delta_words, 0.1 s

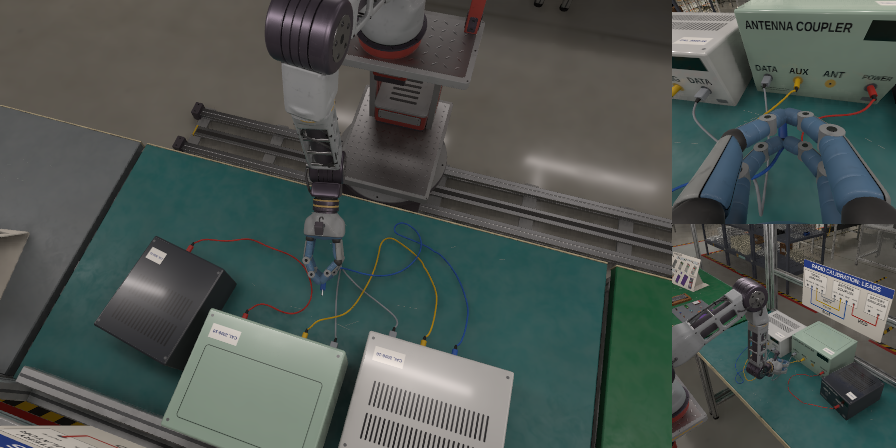R -89 998 317, -9 53 -85, -99 1 11, 0, tips 18 -3 146, 18 6 148, -18 6 147, -18 -9 147. Base. Camera 1092, -5 91 41, 100 6 0

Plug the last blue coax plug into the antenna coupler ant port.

R left 54 down 3 near 10 cw 7 open 1t500534473i500450454m500452458r500549458 B500500500
